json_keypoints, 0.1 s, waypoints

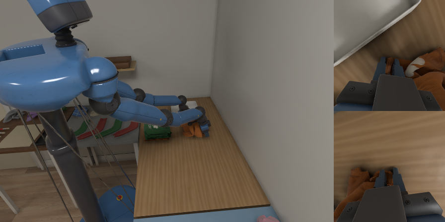R 734 -106 18, 34 -1 -94, -46 -88 -15, 20. L 715 87 16, 26 1 -96, 28 -96 6, 21. Camera -58 -892 895, 44 73 -53, 84 -54 -5
{"right": {"points": [693.1, -104.8, 131.2, 742.8, -88.7, 21.4, 724.4, -124.1, 15.3]}, "left": {"points": [683.4, 85.9, 132.0, 720.7, 68.0, 17.5, 709.3, 106.9, 14.9]}}

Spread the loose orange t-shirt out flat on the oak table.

{"right": {"points": [693.3, -105.9, 129.8, 743.3, -89.5, 20.1, 725.1, -124.9, 13.9]}, "left": {"points": [684.3, 85.3, 130.8, 720.8, 68.1, 16.0, 709.5, 107.0, 13.8]}}
